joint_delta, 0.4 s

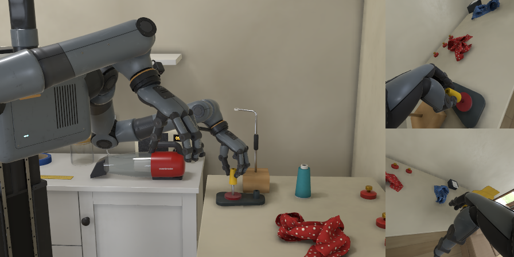R joints 88 47 -60 106 -116 93 -106, 504 25 341, 0 0 -100, 100 0 0, 96, tips 17 -13 122, 29 106 123, 6 107 125, -18 107 121. L joints -31 26 38 125 52 -73 -14, 326 541 101, 1 -2 -100, -99 -11 -1, 14, tips 17 -30 123, 25 -61 124, 6 -60 124, -14 -43 56. Torso joints 733. Base. Camera 1125 -736 631, -58 77 -25, 80 60 -1

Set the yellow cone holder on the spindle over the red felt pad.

L501478466460476549469486t501490497i499507498m500504498r500500500 B500500500
